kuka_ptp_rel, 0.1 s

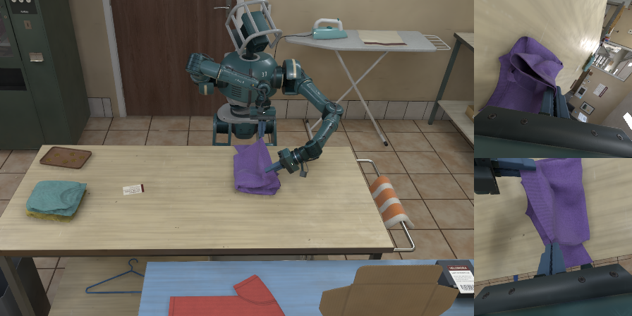R joints 126 7 -109 99 112 -72 85, 410 39 1012, 21 0 -98, 0 -100 0, 2. L joints 79 31 -81 63 135 -62 29, 592 56 944, 2 -85 -52, 22 -50 84, 3. Torso joints 339. Base. Camera 2001 -166 2050, -80 5 -59, 4 100 3

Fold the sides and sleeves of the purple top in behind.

R: PTP_REL {A1 -0.08, A2 -0.12, A3 -0.03, A4 0.02, A5 -0.09, A6 0.10, A7 0.15}
R: GRIP(1.2)
L: PTP_REL {A1 0.92, A2 0.15, A3 -0.80, A4 0.93, A5 -1.34, A6 0.51, A7 0.95}
L: GRIP(0.0)
